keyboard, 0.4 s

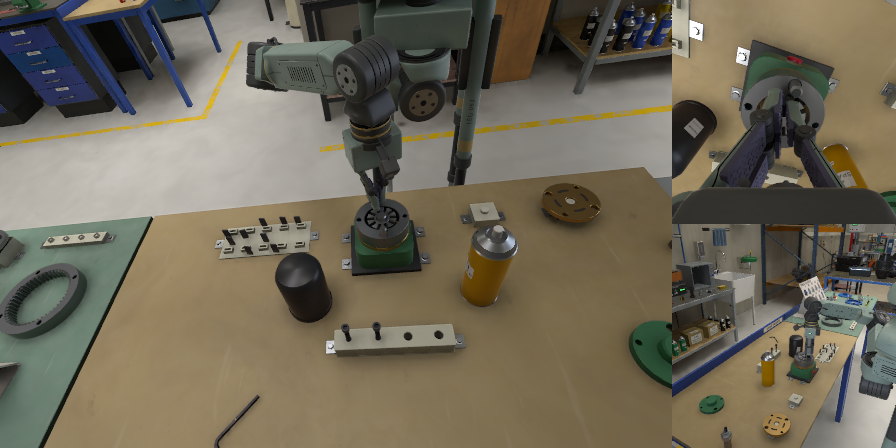R 8 463 463, 0 100 0, 96 0 29, 3. Base. Camera 600, -11 75 65, 99 15 0

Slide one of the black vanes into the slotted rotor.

> f9 x3
